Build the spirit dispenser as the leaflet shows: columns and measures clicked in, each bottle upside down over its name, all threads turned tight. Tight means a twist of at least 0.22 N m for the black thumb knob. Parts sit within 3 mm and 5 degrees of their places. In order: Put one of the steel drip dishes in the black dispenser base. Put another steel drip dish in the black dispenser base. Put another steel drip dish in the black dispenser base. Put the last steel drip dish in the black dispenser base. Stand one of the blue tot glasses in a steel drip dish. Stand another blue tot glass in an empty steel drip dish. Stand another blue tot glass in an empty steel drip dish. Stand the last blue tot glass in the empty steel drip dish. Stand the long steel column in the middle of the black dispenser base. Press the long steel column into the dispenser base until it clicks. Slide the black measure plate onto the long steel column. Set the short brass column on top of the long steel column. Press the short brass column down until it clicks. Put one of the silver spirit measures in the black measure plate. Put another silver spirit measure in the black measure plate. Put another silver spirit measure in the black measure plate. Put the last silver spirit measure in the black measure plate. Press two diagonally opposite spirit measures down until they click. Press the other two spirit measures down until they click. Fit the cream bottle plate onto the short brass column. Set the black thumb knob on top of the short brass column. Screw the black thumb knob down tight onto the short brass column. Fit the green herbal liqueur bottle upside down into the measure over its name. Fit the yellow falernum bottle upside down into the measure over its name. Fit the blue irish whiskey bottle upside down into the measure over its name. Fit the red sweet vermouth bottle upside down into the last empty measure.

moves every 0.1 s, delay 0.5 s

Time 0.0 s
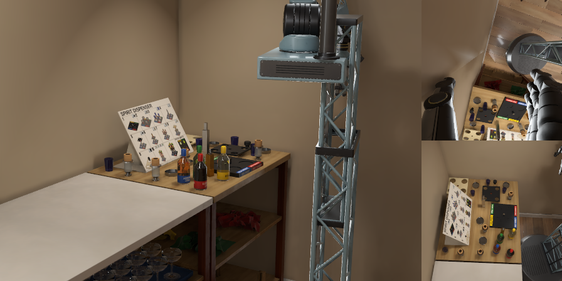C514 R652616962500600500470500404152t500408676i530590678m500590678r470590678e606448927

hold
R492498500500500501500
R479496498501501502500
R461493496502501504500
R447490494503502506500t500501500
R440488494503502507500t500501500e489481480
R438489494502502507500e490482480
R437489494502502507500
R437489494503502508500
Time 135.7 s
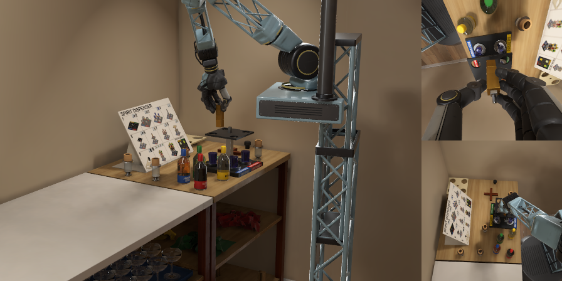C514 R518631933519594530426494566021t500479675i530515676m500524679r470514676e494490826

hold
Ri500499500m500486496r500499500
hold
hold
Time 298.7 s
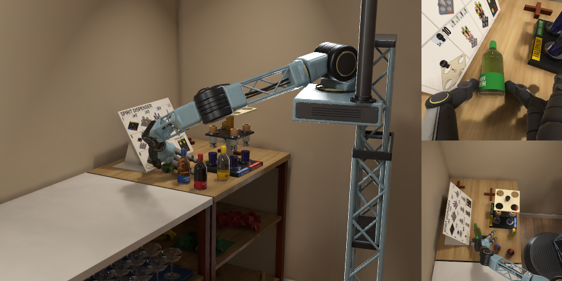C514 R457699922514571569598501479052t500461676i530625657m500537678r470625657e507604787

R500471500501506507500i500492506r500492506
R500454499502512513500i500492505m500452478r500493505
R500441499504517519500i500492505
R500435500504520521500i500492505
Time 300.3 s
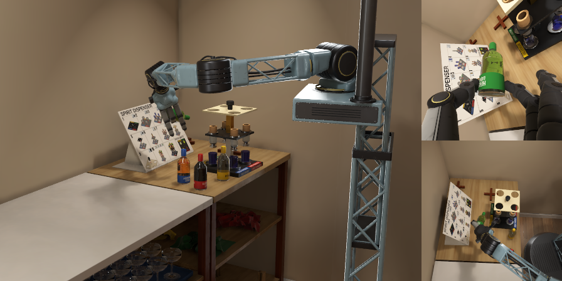C514 R459636923509572569537562431046t500464675i530600674m500534677r470603673e507575774

R546469530502521521500
R547468530502521521500
R548469530502520521500
R549469530502520521500
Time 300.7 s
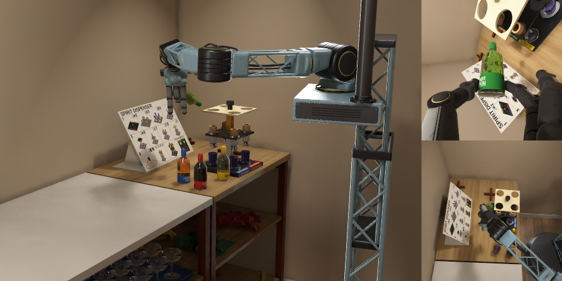C514 R472615932506572570489570429046t500464675i530600674m500534677r470603673e507566775

R549473530502522522500
R547484530501525526500
R544498528501527529500
R533516521501526528500
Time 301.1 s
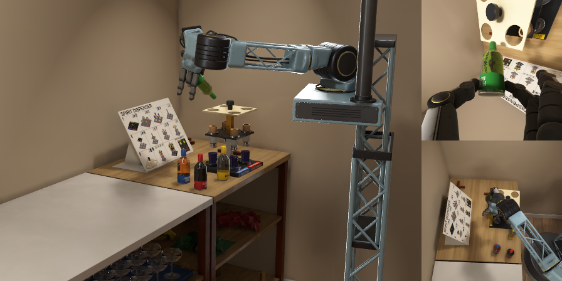C514 R491601944504572570447561441046t500464675i530600674m500534677r470603673e505556781

R522530513501524525500
R510531505501518519500e495513508
R504523502500511512500
R501512499500505505500
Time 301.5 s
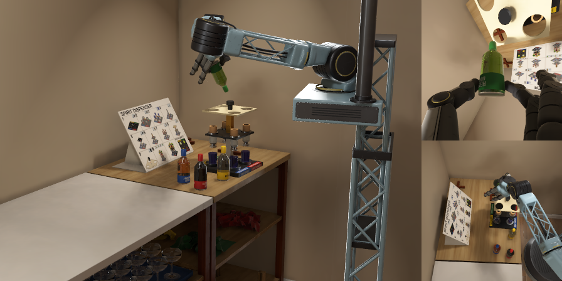C514 R512591956502572570414537465046t500464675i530600674m500534677r470603673e503545793

hold
hold
R500499500
hold
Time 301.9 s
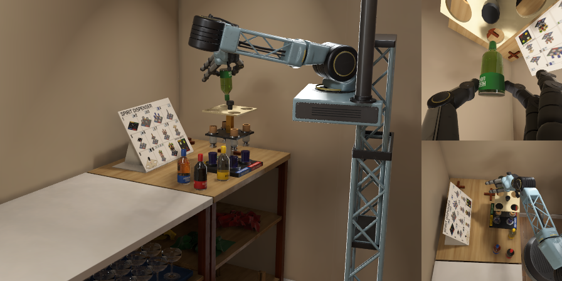C514 R522601963500571570400502498046t500464675i530600675m500534677r470603673e500545801

hold
hold
R501509499498500500500
R502520499497501501500
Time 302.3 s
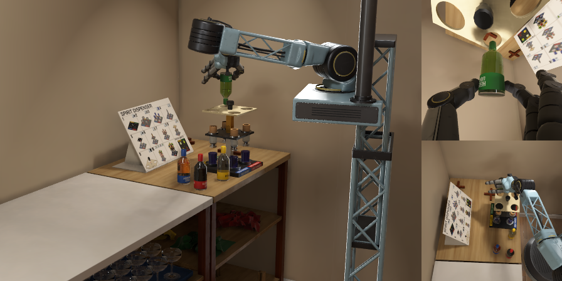C514 R522604963500571570400498502046t500464675i530600675m500534677r470603673e500546801

R502528500e497511506
R501530500e496519504
R501530499e496522502
R501527500e497517503
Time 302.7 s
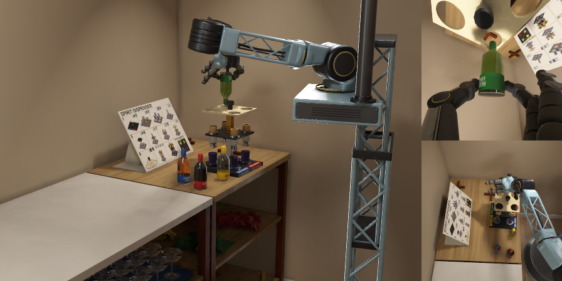C514 R522604963500571570400498502046t500464675i530600675m500534677r470603673e500546801

R500520500e498513501
R500513499e499509501
R500506499e500505502
R500503499e500502501
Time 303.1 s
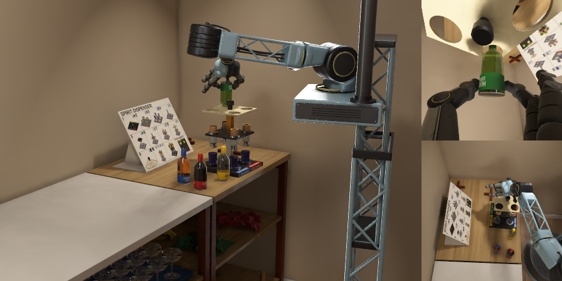C514 R523616963500573568400497503046t500464675i530600675m500534677r470603673e499550803

R500501500e500501501
hold
hold
hold
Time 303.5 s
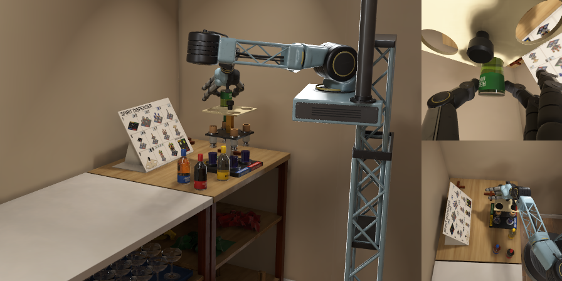C514 R523624963500573568400497503046t500464675i530600675m500534677r470603673e498557804

R500507500
R500515500499501500500
R500515500
R501509500500500500500
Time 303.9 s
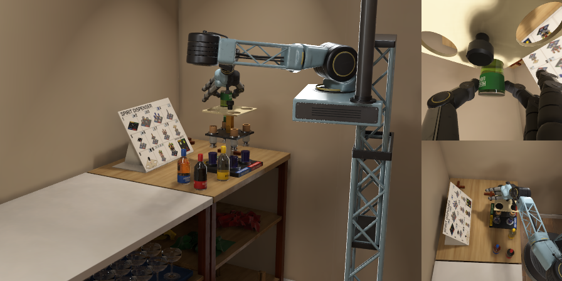C514 R523625963500573568400497503046t500464675i530600675m500534677r470603673e498558804

hold
hold
R500499499
hold
hold
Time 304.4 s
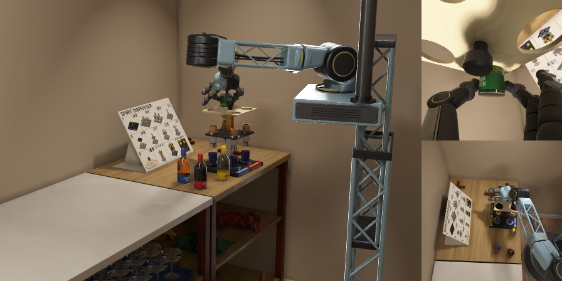C514 R522630963501574568400497504046t500464675i530600675m500534677r470603673e497560805

R500499500
Rt500517496m500473492r500503498
Rt500501500m500499500r500501500
Rt500499500m500500501
Rm500500499
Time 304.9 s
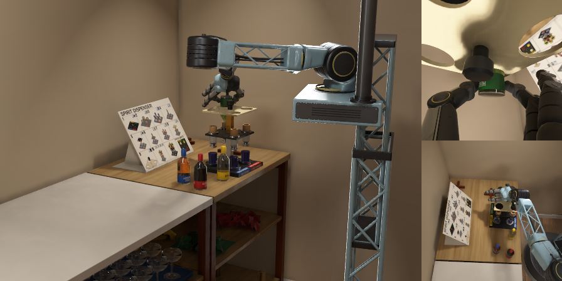C514 R523631963500573568400497504046t500464675i530600675m500534677r470603673e497561805

Rt500499499m500499499
R500499500t500499500i500502499m500500499
R500493499500499499500t500495500i500504497m500504500r500503498e501498500
R500482497499497496500t500492500i500514491m500508500r500512492e502490497
R498474492497492489500i500518488r500516488e503485491
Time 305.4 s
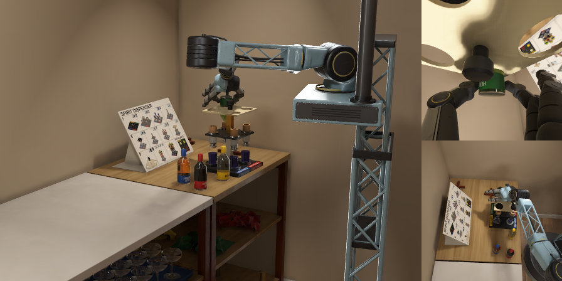C514 R523631963500573568400497504051t500462676i530600675m500537678r470603673e497561805

R496471485494486480500t500496500i500516489m500504500r500515488e504486487
R493477474492480473500i500512491r500510492
R491487461490477470500i500507494
R488498449489476470500r500507494
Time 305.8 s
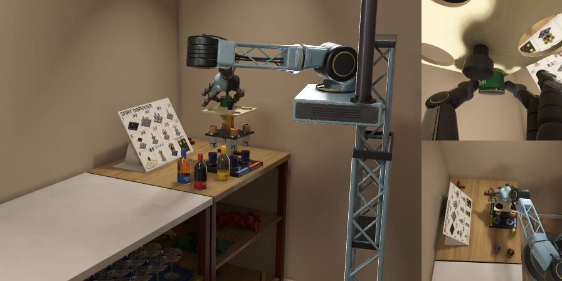C514 R523629963500573568400498502055t500460675i530602673m500538678r470605672e498559804

R487508443488477472500i500502498r500505496e515507455
R486516441488477474500r500504496e517509456
R486520441487477475500i500501499r500503497e518506459
R487522441485477476500e518501462
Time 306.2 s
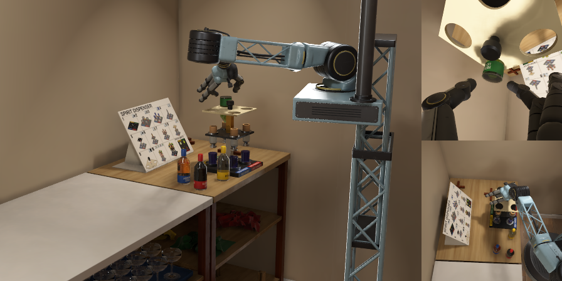C514 R521619954508578562406527479065t500455675i530621660m500544678r470618663e500554795

R487525442483476476500
R487530446482475476500
R488538451480473476500
R490547458478472477500
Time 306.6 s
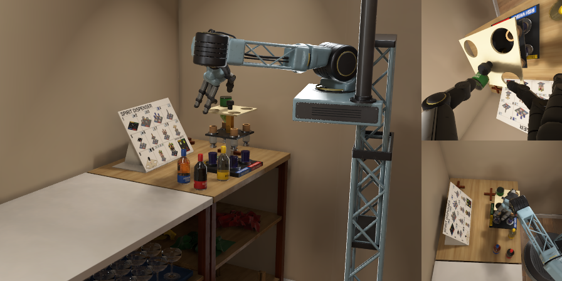C514 R516622934518582555431550448065t500455675i530624658m500544678r470623659e505556781

R492554468476471477500
R494557479476473480500
R497557488477476483500
R498548495482481488500
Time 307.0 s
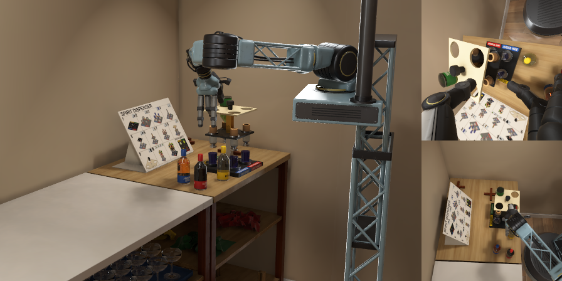C514 R510634907531585544480550416065t500455675i530624657m500544678r470624657e513555765

R499534499487487493500
R500519499492493497500
hold
R500501500
